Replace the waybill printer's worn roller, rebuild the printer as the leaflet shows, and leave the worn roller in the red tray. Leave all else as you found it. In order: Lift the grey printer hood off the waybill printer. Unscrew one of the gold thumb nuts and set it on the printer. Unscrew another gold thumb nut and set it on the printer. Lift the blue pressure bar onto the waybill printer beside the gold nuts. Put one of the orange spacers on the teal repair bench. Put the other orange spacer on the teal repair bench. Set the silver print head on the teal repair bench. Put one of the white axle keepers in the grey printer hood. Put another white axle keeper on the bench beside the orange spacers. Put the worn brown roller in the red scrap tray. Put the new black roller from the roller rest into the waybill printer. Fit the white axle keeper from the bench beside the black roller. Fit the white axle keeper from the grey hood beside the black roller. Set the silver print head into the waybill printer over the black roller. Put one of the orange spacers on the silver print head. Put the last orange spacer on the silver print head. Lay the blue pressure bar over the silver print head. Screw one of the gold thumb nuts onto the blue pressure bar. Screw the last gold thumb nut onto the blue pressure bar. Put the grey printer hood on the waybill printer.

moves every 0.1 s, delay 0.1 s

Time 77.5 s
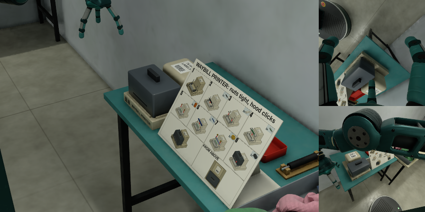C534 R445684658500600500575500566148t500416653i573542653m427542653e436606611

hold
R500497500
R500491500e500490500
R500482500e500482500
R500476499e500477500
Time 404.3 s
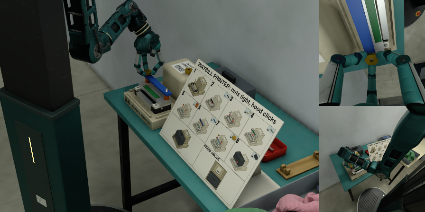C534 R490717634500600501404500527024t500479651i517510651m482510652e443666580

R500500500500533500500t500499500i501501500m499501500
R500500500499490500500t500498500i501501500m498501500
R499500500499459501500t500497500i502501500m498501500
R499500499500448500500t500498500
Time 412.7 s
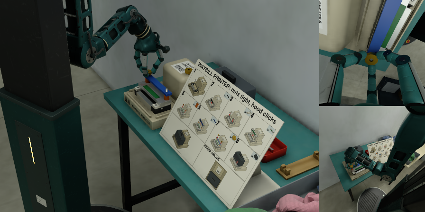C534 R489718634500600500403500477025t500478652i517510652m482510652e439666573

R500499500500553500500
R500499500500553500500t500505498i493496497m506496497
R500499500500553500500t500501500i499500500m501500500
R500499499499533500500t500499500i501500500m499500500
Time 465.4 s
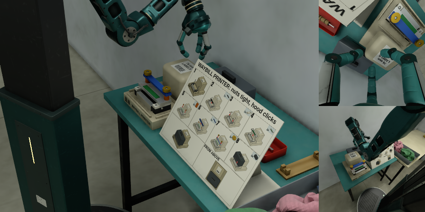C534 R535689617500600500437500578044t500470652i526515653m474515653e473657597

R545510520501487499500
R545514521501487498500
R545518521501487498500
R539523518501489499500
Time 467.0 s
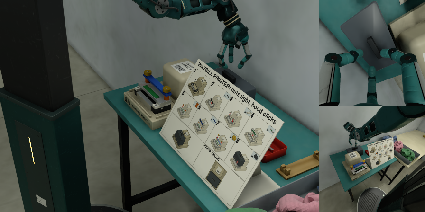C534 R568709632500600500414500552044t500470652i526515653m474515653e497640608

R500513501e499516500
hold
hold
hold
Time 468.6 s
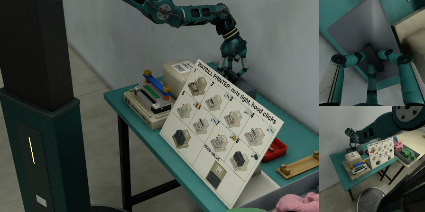C534 R568721632500600500414500551026t500480652i520512652m483510652e499645609

Rt500505500m503498500
Rt500505500m503498500
Rt500505500m504498500
Rt500499500m504498500
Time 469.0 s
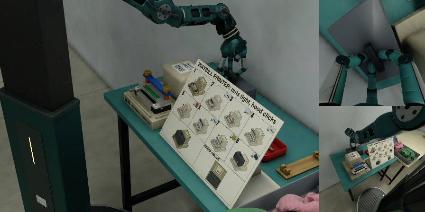C534 R569721632500600500414500551020t500485653i521512652m487508652e499645609

Ri501500500m504498500
Rm505497500
hold
Rm506497499
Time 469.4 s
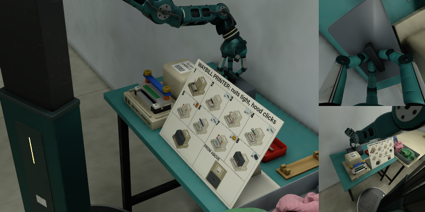C534 R569721632500600500414500551018t500485653i522513652m489506653e499645609

Rt500505498i494497498m508496496
Rt500516492i480488490m520488485
Rt500525484i468482479m530483472
Rt500523484i466480475m532482469
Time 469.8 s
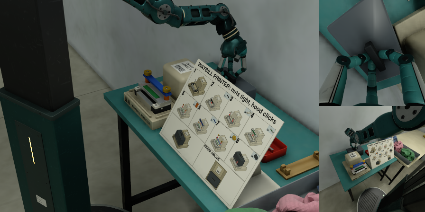C534 R568722632500600500414500551011t500490650i521512652m494503652e499645609

Rt500521486i466480476
Rt500520487m531482471
R500498500
R500497500
R500498500
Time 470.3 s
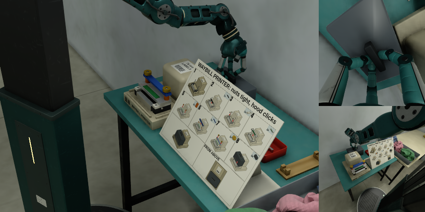C534 R568722632500600500414500551007t500494648i520512651m495503651e498645609

hold
hold
hold
R500494500e500494500
R500486500e500486500
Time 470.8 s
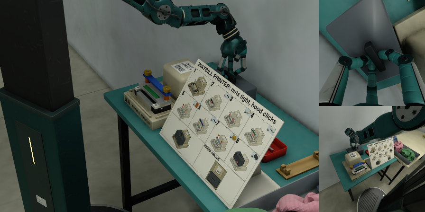C534 R569721632500600500414500551007t500494648i520512651m495503651e498645609

R500479500e500480500
R499477500e500479500
R499482500e500482500
R500490500e501489500
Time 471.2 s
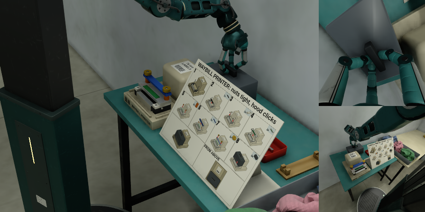C534 R569713632500600500414500551007t500494648i520512651m495503651e498637609

hold
R500499500
hold
hold
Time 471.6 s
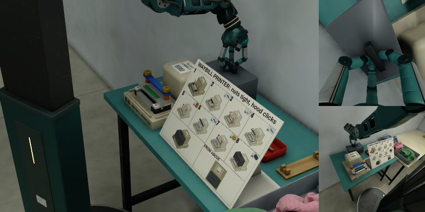C534 R569711632500600500414500551007t500494648i520512651m495503651e498635609

R500493500
R500486500
R497480498502500497500
R493476496503500494500
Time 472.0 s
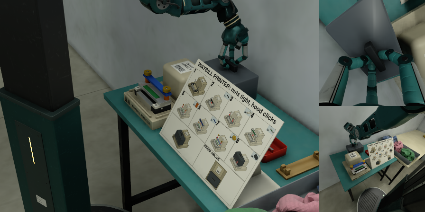C534 R569709632500600500414500551007t500494648i520512651m495503651e498636609

R490473494504500493500
R488464495505500491500
R486456494506500489500
R480454500504500492500
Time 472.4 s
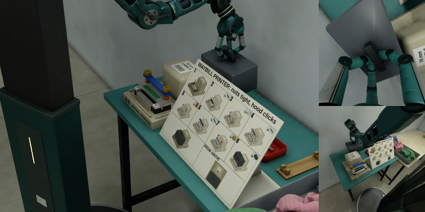C534 R565696630511599506414507551007t500494648i520512651m495503651e487648603

R474456508
R464466513
R454478514500500501500
R449489511
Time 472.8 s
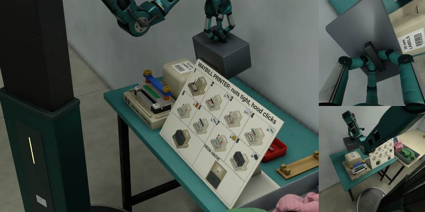C534 R553678632519598510415511551007t500494648i520512651m495503651e479653602

R447495507
R447500501
R449504496
R451507490500500502500
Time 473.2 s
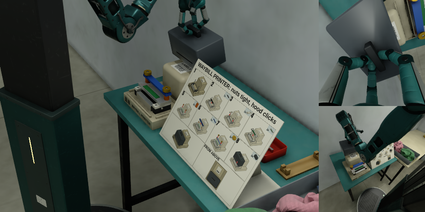C534 R531675635518598510415511551007t500494648i520512651m495503651e466659601

R452509486
R452510480
R453511475
R455513470499501501500
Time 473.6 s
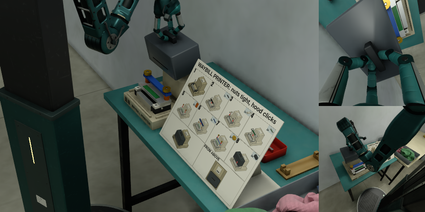C534 R509679629517598510415510551007t500494648i520512651m495503651e452664591

R458516467
R476527478498500504500
R497541494496500507500
R510546505494500510500
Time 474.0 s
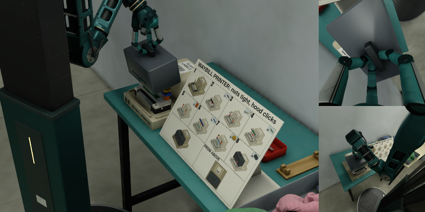C534 R492687617515598509415509552007t500494648i520512651m495503651e439666573

R513542508494500511500
R511530507495500509500
R507519504497500505500
R502508501499500502500
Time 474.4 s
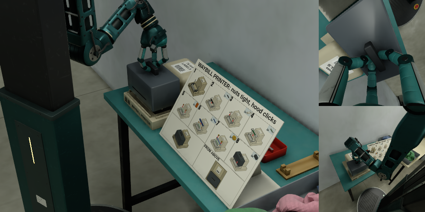C534 R497706619500600500414500551007t500494648i520512651m495503651e442666578

hold
R500499500
hold
hold
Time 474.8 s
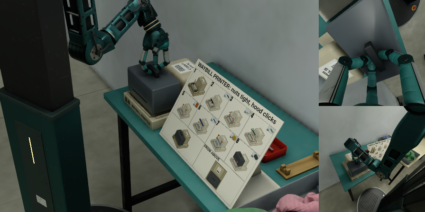C534 R497708619498600499414499552007t500494648i520512651m495503651e443666579

R500500500
R500501499501500501500
R500503499
R500505499
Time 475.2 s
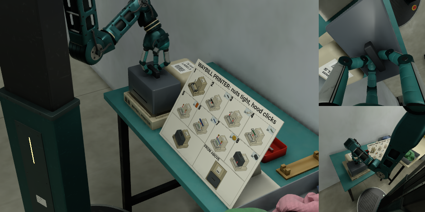C534 R497708619498600500414498551007t500494648i520512651m495503651e443666579

R500507500
R500508500
hold
R500501500
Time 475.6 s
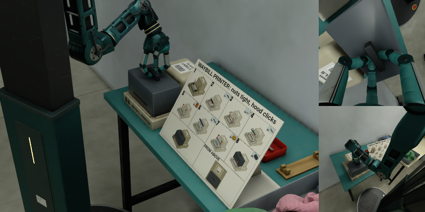C534 R497711619498600500414498551007t500494648i520512651m495503651e443666578

hold
hold
R500504500
R500508500
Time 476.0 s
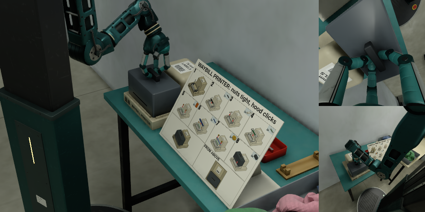C534 R497712619498600500414498551007t500494648i520512651m495503651e443666578

R500512500
R500514500
R500514501
R500513501
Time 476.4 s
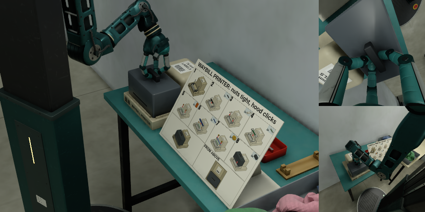C534 R497712619498600501414498551007t500494648i520512650m495503651e443666578

R500509501i467481478
R500505501
R500502501
R500498501
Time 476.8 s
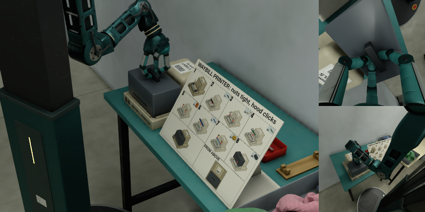C534 R497712619497600500414498552007t500494648i520512650m495503651e443666578

R500496501
R500495501
hold
Ri466480476
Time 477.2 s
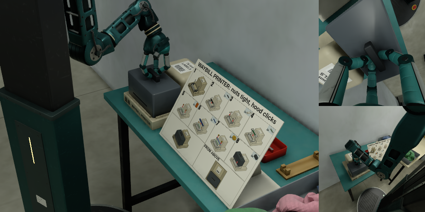C534 R497712619497600500414498551007t500494649i520512651m495503651e442666578

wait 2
R500498501t500510494i481489491m518490488
R500499501t500500499i499500500m501500500
Rt500499500i501500500m499500500
R500501500t500499500i501500500m499501500
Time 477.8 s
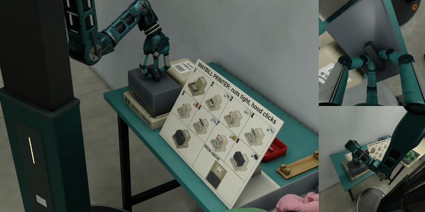C534 R497712619498600500414498551009t500493649i521512652m494503652e442666578

Rt500499500i501500499m499501499
R499501500t500498499i501501499m498501499
Rt500488502i507504500m489506500
R500499500t500486503i509505501m483510501
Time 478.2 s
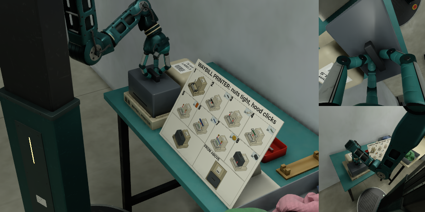C534 R497712619498600500414498551015t500490649i524514651m492505651e442666578

R500494500t500487503i506504501m486508501
R500487500i501501501m493504501
R499476499t500491501i504502500m494504500
R497466498501500499500t500488500i509505500m490506500
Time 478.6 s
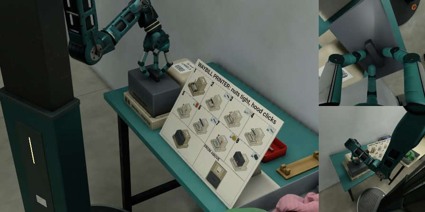C534 R497708619498600500414498551041t500475652i530518653m478513652e443666579

R489460494503500495500t500487500i510506500m489506500
R480460488506500492500i506504500
R473466484508499490500i501501500
R472474484508500490500i498499500
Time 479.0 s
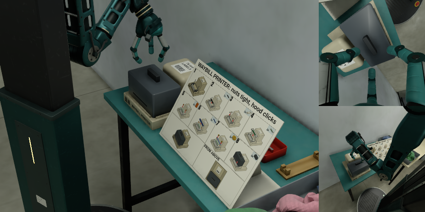C534 R493693617505600505414501552064t500462652i539523653m468519652e440666576

R480487488506500493500i497498500
R489498494504500497500i496498500
R496502498501500499500i496498500
hold
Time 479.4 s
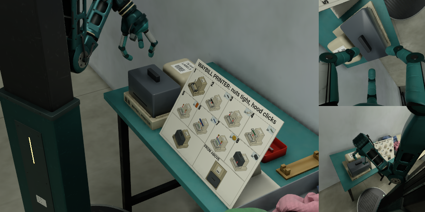C534 R484686612516598515415506552064t500461652i537521653m466519652e434665563

hold
hold
hold
hold
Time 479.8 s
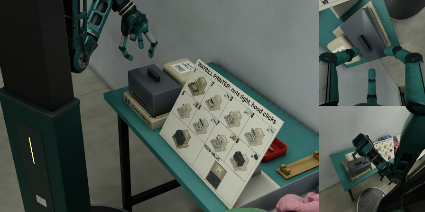C534 R484686612516598515415507552062t500461652i534520653m466519652e434664562

hold
R500501500
hold
hold
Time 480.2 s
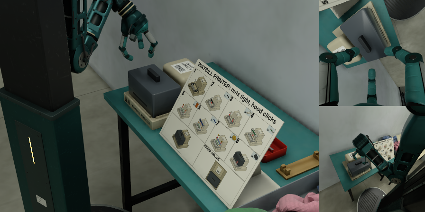C534 R484686612516598515415507552062t500461652i534520653m466519652e434664562

hold
hold
hold
hold
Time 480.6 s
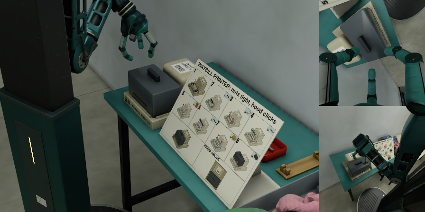C534 R484686612516598515415507552062t500461652i534520653m466519652e434664562

hold
hold
hold
hold
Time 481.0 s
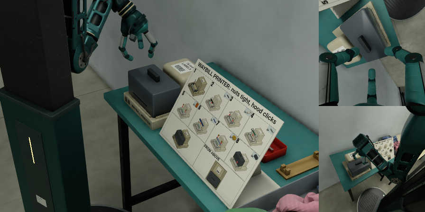C534 R484686612516598515415507552062t500461652i534520653m466519652e434664562

hold
hold
hold
hold
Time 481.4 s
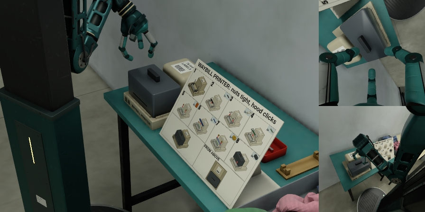C534 R484686612516598515415507552062t500461652i534520653m466519652e434664562

done
